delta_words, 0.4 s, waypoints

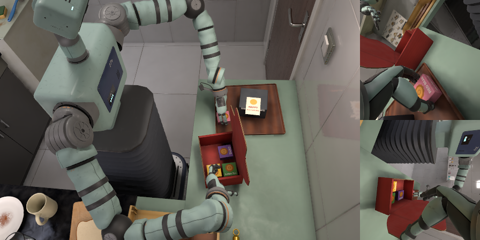R 44 857 304, 57 74 35, -53 0 85, 81, tips 13 -10 103, 18 89 104, 3 90 105. L 71 1048 672, 17 99 1, -6 0 100, 52, tips 13 -7 104, 18 -71 105, 3 -72 105. Base. Camera 1873, -10 84 54, 99 12 0

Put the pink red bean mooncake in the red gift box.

R right 0 L left 4 up 24 near 9 tipaway 0 close 16t500488499i499508500m500505499 B500500500
